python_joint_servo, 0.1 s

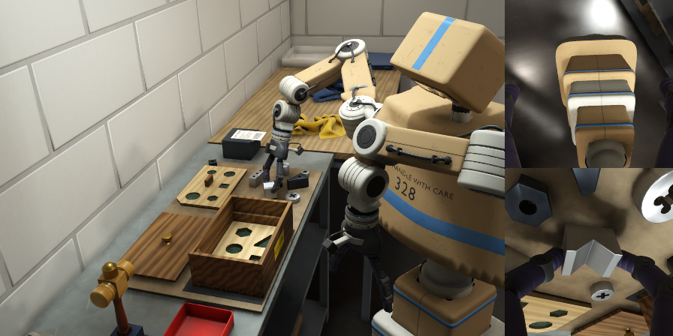R joints 69 138 -88 128 -47 12 9, 140 -554 44, 37 7 -93, 22 96 16, 43, tips 0 -29 145, 0 30 146. L joints 124 -3 -99 92 -78 30 -84, 345 35 147, 0 0 -100, 0 -100 0, 126, tips 0 75 146, 0 -74 147. Torso joints 408. Camera 925 590 815, -48 -75 -45, -83 56 -6
right.servo_j([1.210, 2.406, -1.533, 2.236, -0.824, 0.206, 0.160])
right.gripper.move(0.043)
right.move_thumb(0.000, -0.029, 0.145)
right.move_index(0.000, 0.030, 0.146)
left.servo_j([2.159, -0.047, -1.728, 1.610, -1.362, 0.529, -1.470])
left.gripper.move(0.126)
left.move_thumb(0.000, 0.075, 0.146)
left.move_index(0.000, -0.074, 0.147)
torso.move(0.408)

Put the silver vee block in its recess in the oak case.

right.servo_j([1.167, 2.451, -1.395, 2.259, -0.873, 0.291, 0.211])
right.gripper.move(0.028)
right.move_thumb(0.000, 0.006, 0.129)
right.move_index(0.000, -0.020, 0.119)
left.servo_j([2.159, -0.046, -1.728, 1.612, -1.362, 0.529, -1.470])
